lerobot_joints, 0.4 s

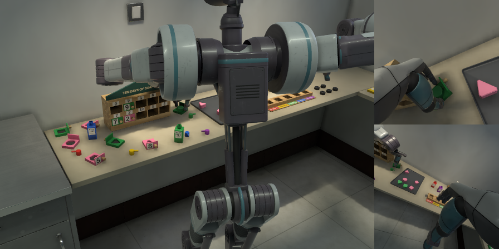R joints 81 122 -69 135 98 -41 1, 386 -513 326, -1 0 -100, 97 23 -1, 119, tips 21 -14 152, 30 130 154, 6 130 155. L joints 86 29 -93 100 34 -95 112, 703 57 36, -1 1 -100, -80 -60 1, 29, tips 21 -24 153, 22 -92 154, 9 -55 87. Torso joints 509. Camera -1004 349 897, 85 -16 -49, -18 -98 2
{"right_j1.pos": 81.0, "right_j2.pos": 122.4, "right_j3.pos": -68.7, "right_j4.pos": 134.9, "right_j5.pos": 97.8, "right_j6.pos": -41.2, "right_j7.pos": 1.4, "right_grip.pos": 100, "right_thumb_x.pos": 21.3, "right_thumb_y.pos": -13.6, "right_thumb_z.pos": 151.9, "right_index_x.pos": 29.9, "right_index_y.pos": 129.6, "right_index_z.pos": 153.6, "right_middle_x.pos": 5.8, "right_middle_y.pos": 130.3, "right_middle_z.pos": 154.5, "left_j1.pos": 86.0, "left_j2.pos": 28.8, "left_j3.pos": -92.6, "left_j4.pos": 100.3, "left_j5.pos": 33.6, "left_j6.pos": -94.8, "left_j7.pos": 111.6, "left_grip.pos": 24, "left_thumb_x.pos": 21.1, "left_thumb_y.pos": -24.2, "left_thumb_z.pos": 153.1, "left_index_x.pos": 21.6, "left_index_y.pos": -92.2, "left_index_z.pos": 154.5, "left_middle_x.pos": 8.7, "left_middle_y.pos": -54.6, "left_middle_z.pos": 86.9, "t1.pos": 508.6}

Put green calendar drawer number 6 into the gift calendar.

{"right_j1.pos": 81.0, "right_j2.pos": 122.3, "right_j3.pos": -68.7, "right_j4.pos": 134.7, "right_j5.pos": 97.9, "right_j6.pos": -41.2, "right_j7.pos": 1.3, "right_grip.pos": 100, "right_thumb_x.pos": 21.2, "right_thumb_y.pos": -13.5, "right_thumb_z.pos": 151.9, "right_index_x.pos": 30.0, "right_index_y.pos": 129.5, "right_index_z.pos": 153.6, "right_middle_x.pos": 5.7, "right_middle_y.pos": 130.2, "right_middle_z.pos": 154.5, "left_j1.pos": 88.8, "left_j2.pos": 22.7, "left_j3.pos": -92.0, "left_j4.pos": 93.0, "left_j5.pos": 39.8, "left_j6.pos": -104.2, "left_j7.pos": 108.3, "left_grip.pos": 36, "left_thumb_x.pos": 22.0, "left_thumb_y.pos": -13.4, "left_thumb_z.pos": 153.1, "left_index_x.pos": 21.6, "left_index_y.pos": -101.8, "left_index_z.pos": 154.5, "left_middle_x.pos": 8.7, "left_middle_y.pos": -54.7, "left_middle_z.pos": 92.1, "t1.pos": 508.4}
